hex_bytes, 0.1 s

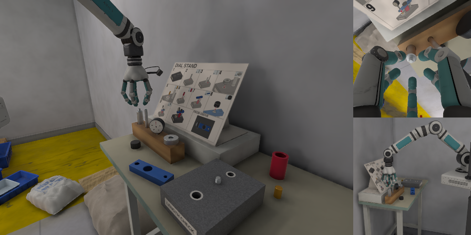R -169 179 757, 1 100 -1, -73 0 -69, 48, tips 0 -32 147, 31 -10 146, 19 26 147, -18 26 146, -30 -10 147. Camera 342, -1 32 95, 100 2 0

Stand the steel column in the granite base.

7FF80380B7F87FC7F4B27800800800800800800800800800800800800800800800
